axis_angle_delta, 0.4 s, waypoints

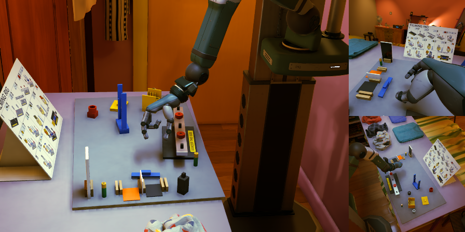R 362 -530 111, 55 -10 -83, -18 -98 0, 28, tips 15 17 124, 15 77 125, 6 43 74. Base. Camera 1711 -646 885, -88 11 -46, 11 99 4

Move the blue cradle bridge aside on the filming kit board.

position: 6.9 -3.2 -2.2; rotation: 0.03 0.42 0.91 6.7; gripper: 2.8; thumb: 0.0 -0.1 0.0; index: -0.1 -0.1 0.1; middle: 0.0 0.0 0.0
base: 0.0 0.0 0.0
